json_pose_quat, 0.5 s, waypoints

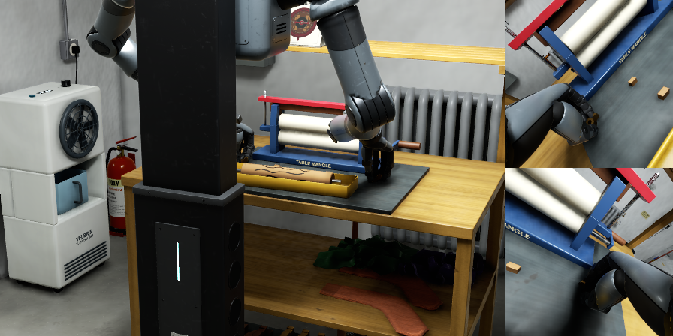R 523 -237 28, 0 1 -100, 97 -26 0, 10, tips 16 33 123, 25 60 124, 6 59 124, -13 55 120. L 536 167 29, 0 1 -100, -96 28 0, 10, tips 17 -32 123, 25 -59 124, 6 -58 124, -13 -53 121. Base. Camera -1504 -742 673, 88 38 -29, 39 -92 0
{"right": {"position": [0.523, -0.237, 0.028], "rotation": [0.001, -0.794, -0.608, -0.003], "gripper": 0.010, "thumb": [0.016, 0.033, 0.123], "index": [0.025, 0.060, 0.124], "middle": [0.006, 0.059, 0.124], "ring": [-0.013, 0.055, 0.120]}, "left": {"position": [0.536, 0.167, 0.029], "rotation": [0.003, -0.599, 0.801, 0.001], "gripper": 0.010, "thumb": [0.017, -0.032, 0.123], "index": [0.025, -0.059, 0.124], "middle": [0.006, -0.058, 0.124], "ring": [-0.013, -0.053, 0.121]}, "base": [0.000, 0.000, 0.000]}

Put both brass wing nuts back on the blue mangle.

{"right": {"position": [0.529, -0.237, 0.068], "rotation": [0.002, -0.789, -0.614, -0.004], "gripper": 0.000, "thumb": [0.018, 0.047, 0.119], "index": [0.024, 0.052, 0.122], "middle": [0.006, 0.054, 0.122], "ring": [-0.013, 0.054, 0.120]}, "left": {"position": [0.544, 0.165, 0.069], "rotation": [0.003, -0.606, 0.796, 0.002], "gripper": 0.000, "thumb": [0.018, -0.044, 0.120], "index": [0.024, -0.052, 0.122], "middle": [0.006, -0.054, 0.122], "ring": [-0.013, -0.051, 0.120]}}
